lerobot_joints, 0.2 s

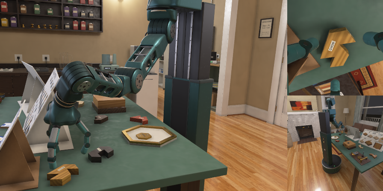R joints -24 51 55 -42 -108 -94, 597 157 70, 0 0 -100, -26 97 0, 94, tips 0 -37 153, 48 28 152, -63 36 153. Torso joints 635. Base. Camera 851 826 386, -62 -76 -20, -78 63 3
{"j1.pos": -24.3, "j2.pos": 51.0, "j3.pos": 55.0, "j4.pos": -42.0, "j5.pos": -108.3, "j6.pos": -93.7, "grip.pos": 63, "thumb_x.pos": 0.0, "thumb_y.pos": -37.4, "thumb_z.pos": 152.8, "index_x.pos": 48.0, "index_y.pos": 27.7, "index_z.pos": 152.5, "middle_x.pos": -62.6, "middle_y.pos": 36.2, "middle_z.pos": 152.7, "t1.pos": 635.1, "forward.pos": 0.0, "left.pos": 0.0, "turn_left.pos": 0.0}

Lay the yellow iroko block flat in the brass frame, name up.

{"j1.pos": -24.6, "j2.pos": 52.5, "j3.pos": 46.4, "j4.pos": -40.7, "j5.pos": -103.0, "j6.pos": -88.5, "grip.pos": 64, "thumb_x.pos": 0.0, "thumb_y.pos": -37.8, "thumb_z.pos": 152.8, "index_x.pos": 48.2, "index_y.pos": 28.2, "index_z.pos": 152.5, "middle_x.pos": -62.6, "middle_y.pos": 36.1, "middle_z.pos": 152.8, "t1.pos": 635.1, "forward.pos": 0.0, "left.pos": 0.0, "turn_left.pos": 0.0}
